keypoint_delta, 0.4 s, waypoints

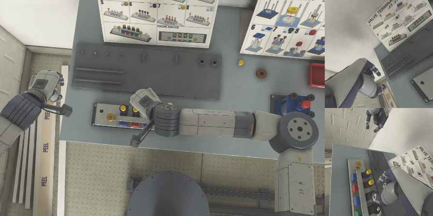R -54 929 142, 1 100 -4, -67 4 74, 19, tips 15 23 125, 15 70 126, 6 43 74, -9 40 66, -21 39 59. L -315 885 198, 0 100 0, -9 0 -100, 16, tips 15 -25 124, 15 -68 125, 6 -44 75, -10 -41 66, -21 -39 60. Camera 1078, 1 99 16, 100 -1 0

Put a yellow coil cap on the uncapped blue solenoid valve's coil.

R527512536517499502485499467t500499500i500499500m500500500r500500500l500500500 L500500500500500497501500505t500500500i500500500m500500500r500500499l500500500
